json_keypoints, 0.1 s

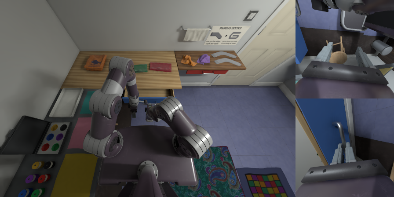R 476 -21 716, 84 -1 -55, -55 0 -84, 12. L 327 109 868, -23 5 -97, -97 4 23, 74. Base. Head 0 60. Camera 20 -1 1660, 49 0 -87, 0 -100 0
{"right": {"points": [375.3, -19.5, 782.3, 484.3, -21.2, 729.7, 466.8, -21.3, 703.0]}, "left": {"points": [354.6, 102.8, 984.8, 281.7, 111.1, 879.0, 372.7, 107.7, 857.4]}, "base": [0.0, 0.0, 0.000], "head": [0.000, 1.049]}

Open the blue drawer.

{"right": {"points": [365.0, -18.8, 782.1, 469.4, -19.7, 722.1, 458.0, -19.6, 705.6]}, "left": {"points": [349.4, 103.4, 986.9, 277.3, 111.6, 880.5, 368.3, 108.2, 859.6]}, "base": [-46.9, 0.0, 0.001]}
